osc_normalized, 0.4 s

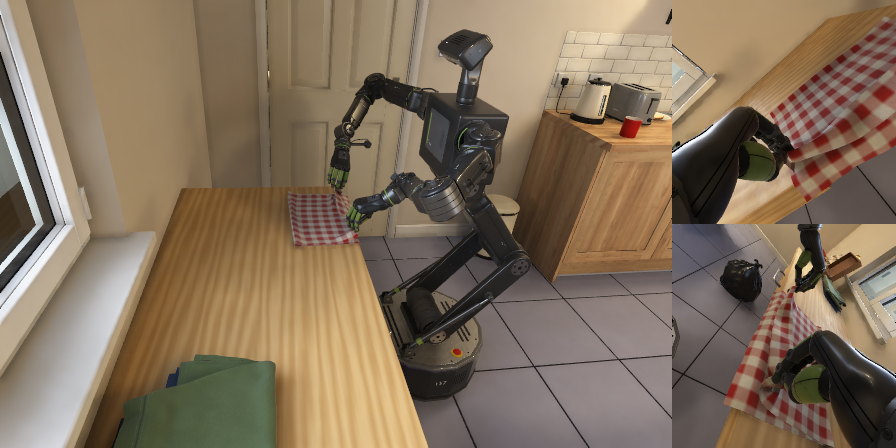R 391 -167 853, 19 13 -97, 8 99 15, 0, tips 14 57 117, 22 46 122, 3 59 127, -13 49 122, -28 52 109. L 387 138 855, 26 -4 -96, -96 10 -26, 0, tips 12 -53 119, 21 -54 125, 4 -59 126, -12 -50 122, -28 -52 109. Base. Camera 690 1320 1574, -17 -85 -51, -99 16 5

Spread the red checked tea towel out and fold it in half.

[0.050, 0.000, 0.076, 0.001, -0.026, 0.000, 1.00, 0.000, 0.000, 0.000, 0.000, 0.000, 0.000, 0.000, 0.000, 0.000, 0.000, 0.000, 0.000, 0.000, 0.000, 0.000, 0.050, -0.002, 0.069, 0.000, -0.012, -0.001, 1.00, 0.000, 0.000, 0.000, 0.000, 0.000, 0.000, 0.000, 0.000, 0.000, 0.000, 0.000, 0.000, 0.000, 0.000, 0.000, 0.000, 0.000, 0.000]
